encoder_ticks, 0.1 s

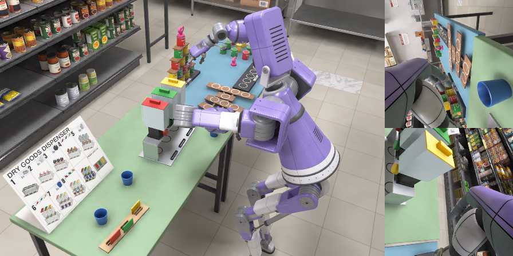R joints 150 60 -110 100 97 -52 -22, 587 -241 310, 31 -22 -92, 57 82 0, 38, tips 15 10 125, 15 83 126, 6 44 74, -10 40 66. L joints 117 15 -127 141 -11 -78 38, 366 -82 128, 85 -9 -52, 10 99 -1, 73, tips 15 -3 125, 24 -90 126, 6 -91 125, -10 -40 66. Torso joints 388. Base. Camera -162 1286 1248, 34 -70 -63, -89 -46 3
3749,2730,795,3191,3149,1459,1802,38,15,10,125,15,83,126,6,44,74,-10,40,66,3377,2213,601,3648,1922,1159,2478,73,15,-3,125,24,-90,126,6,-91,125,-10,-40,66,388,0,0,2048

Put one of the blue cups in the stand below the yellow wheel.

3748,2729,794,3191,3148,1460,1803,38,15,10,125,15,83,126,6,44,74,-10,40,65,3303,2259,539,3597,1730,1264,2436,75,15,-2,125,24,-92,125,6,-92,125,-10,-40,66,388,0,0,2048
